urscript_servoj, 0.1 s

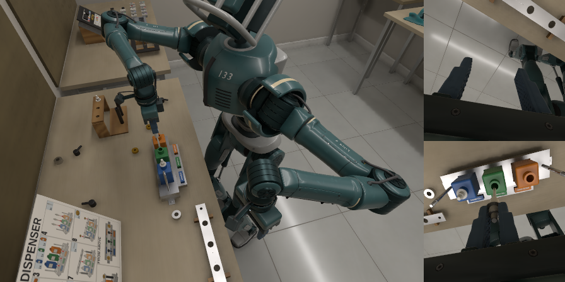R joints 109 25 -97 117 -74 83 -74, 343 -44 1065, 0 0 -100, -27 -96 0, 13. L joints 123 105 -105 132 -84 108 -150, 258 409 1061, 0 -1 -100, 0 -100 1, 60. Torso joints 436. Base. Camera 480 600 1687, -33 -58 -74, -86 51 -2
servoj([1.9025, 0.4408, -1.6956, 2.0477, -1.2944, 1.4492, -1.2972]) # right
rq_move(225) # right
servoj([2.1498, 1.8308, -1.8314, 2.3106, -1.4631, 1.8880, -2.6215]) # left
rq_move(117) # left
set_torso([0.436])
set_base([0.000, 0.000, 0.0000])

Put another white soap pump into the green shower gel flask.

servoj([1.8953, 0.4416, -1.7012, 2.0516, -1.3045, 1.4424, -1.2953]) # right
rq_move(232) # right
